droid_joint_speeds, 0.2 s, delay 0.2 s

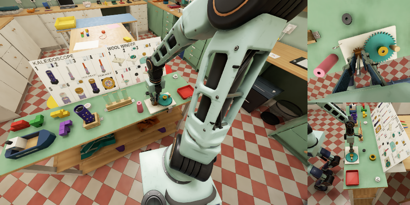R joints 32 19 41 126 -19 41 8, 406 25 812, 1 0 -100, 22 -97 0, 19. Torso joints 225. Camera -7 120 1353, 59 -12 -80, -20 -98 0

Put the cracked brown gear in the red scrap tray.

[0.18, -0.29, 0.15, -0.12, 0.34, 0.33, -0.28, 0.92, 0.000]
